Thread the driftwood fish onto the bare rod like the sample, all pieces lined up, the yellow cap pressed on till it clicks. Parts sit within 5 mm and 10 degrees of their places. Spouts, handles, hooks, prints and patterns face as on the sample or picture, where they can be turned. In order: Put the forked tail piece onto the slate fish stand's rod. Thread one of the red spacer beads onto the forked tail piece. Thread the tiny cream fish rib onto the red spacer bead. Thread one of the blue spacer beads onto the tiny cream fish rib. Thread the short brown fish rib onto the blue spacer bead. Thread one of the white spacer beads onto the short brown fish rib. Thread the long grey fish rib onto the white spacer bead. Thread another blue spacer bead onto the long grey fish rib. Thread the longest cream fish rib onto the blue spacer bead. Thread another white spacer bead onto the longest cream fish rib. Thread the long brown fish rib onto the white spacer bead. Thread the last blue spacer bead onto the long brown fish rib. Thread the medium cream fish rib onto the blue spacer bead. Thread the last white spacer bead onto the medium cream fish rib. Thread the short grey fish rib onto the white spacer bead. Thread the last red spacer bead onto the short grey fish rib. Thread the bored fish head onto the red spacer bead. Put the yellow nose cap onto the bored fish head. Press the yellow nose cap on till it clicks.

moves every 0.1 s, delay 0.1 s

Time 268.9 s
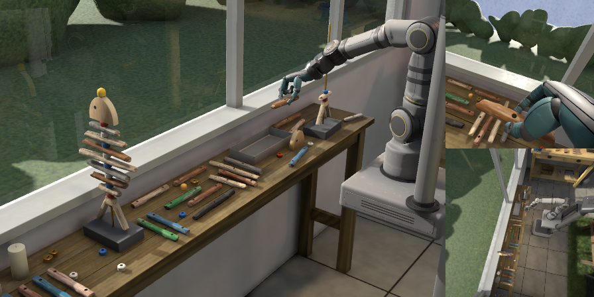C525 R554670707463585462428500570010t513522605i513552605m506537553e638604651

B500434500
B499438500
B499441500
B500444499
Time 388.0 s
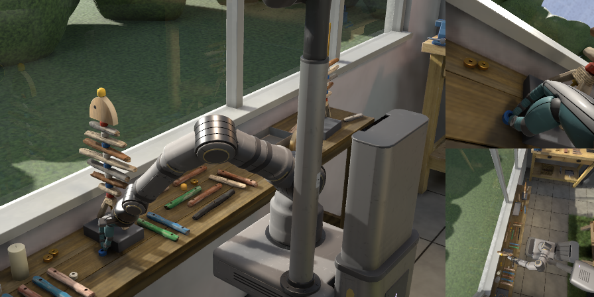C525 R424729591479597488449500586000t513534603i514547604m506537558e501630545

R543479478500503500500t499496502i499504502m500499505
R534487484t499499502i499502502
Ri500500502
Rt500504500i500496500
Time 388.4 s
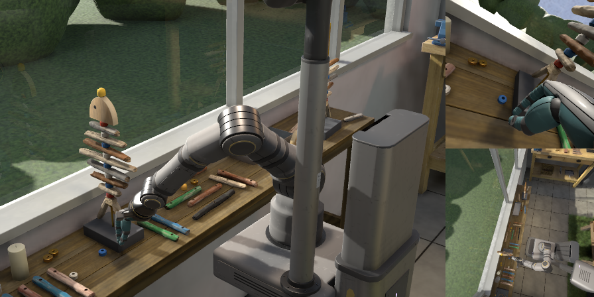C525 R437722584478597489452499588000t512533604i513550605m506536562e512624538

Ri500495500
Rt501500500
R495500504t500490500i499506500
R488500508501499499500t500485500i499512499
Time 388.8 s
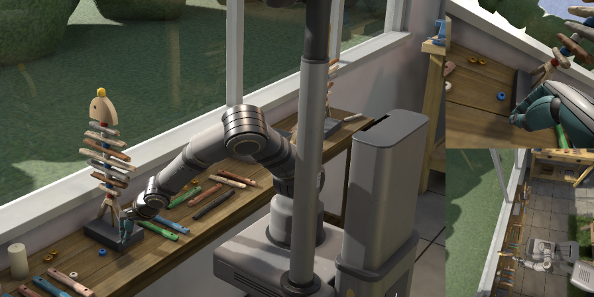C525 R437722584479597489452500588000t513534605i514546606m506536563e512624538

R482501512501499498500t500482500i499516500
R479502513501499497500i500512500
R478504514501499497500t500493500
R478505514501499498500
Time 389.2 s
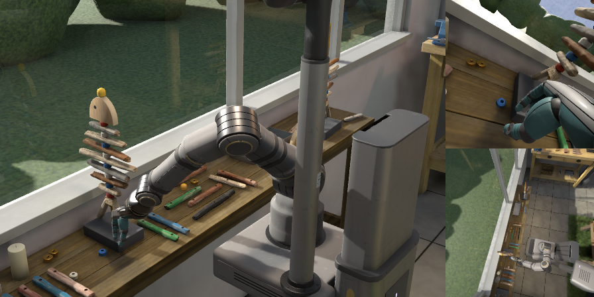C525 R431723587481598490451500587020t513517605i513562606m506536563e506627541

R479507513502499498500
R480510512502499497500
R484514510502498496500
R489517507502498497500
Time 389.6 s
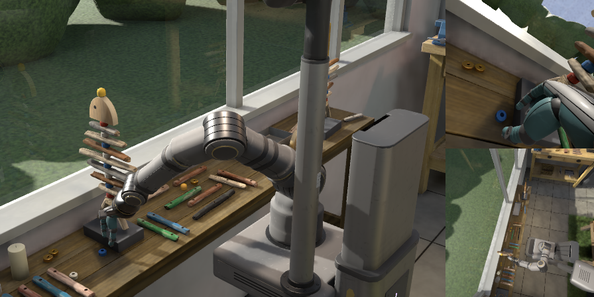C525 R423726592485599492450500586022t513515605i513563606m506536563e499632545

R495514504501499498500
hold
hold
hold
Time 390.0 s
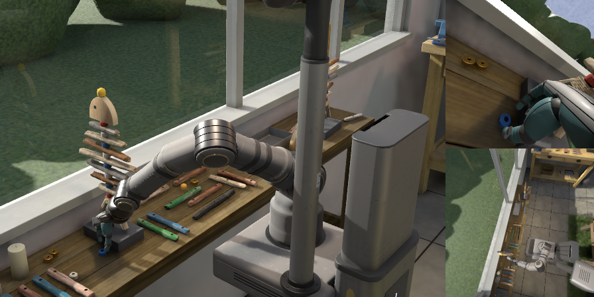C525 R421730593488599493449500586022t513515605i513563606m506536563e497635545

R499508499
R497515498
R497517499
R498513500
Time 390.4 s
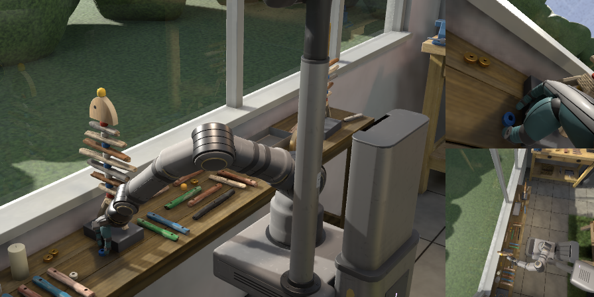C525 R421734592488599493449500586022t513515605i513563606m506536563e495638545

hold
R500503500
hold
hold
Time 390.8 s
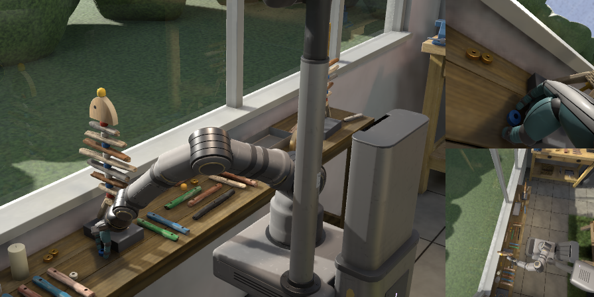C525 R420736592488599493449500586022t513515605i513563606m506536563e494640545

hold
R500499501501500498500t500504500i500497500
R500499501502500497500t500506500i500495500
R500499501501500499500t500506500i500495500
R500499501499500501500t500505500i500494500
